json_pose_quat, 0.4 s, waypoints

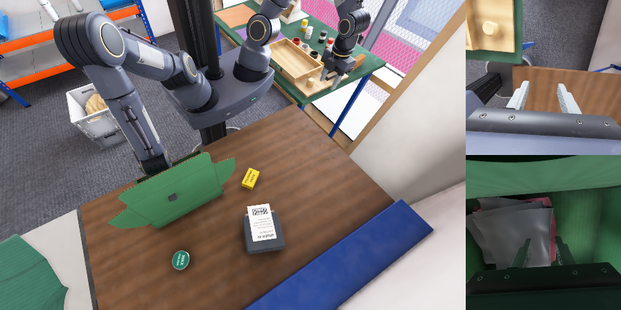R 303 -426 46, 0 0 -100, -13 -99 0, 40. L 365 290 203, 0 0 -100, 99 -13 0, 50. Base. Camera 686 -413 784, -43 29 -86, 61 79 -4
{"right": {"position": [0.303, -0.426, 0.046], "rotation": [0.000, -0.998, 0.065, 0.000], "gripper": 0.040}, "left": {"position": [0.365, 0.290, 0.203], "rotation": [0.001, 0.753, 0.658, -0.001], "gripper": 0.050}, "base": [0.000, 0.000, 0.000]}

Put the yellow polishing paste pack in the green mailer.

{"right": {"position": [0.303, -0.429, 0.100]}, "left": {"rotation": [0.002, 0.753, 0.658, -0.002]}}
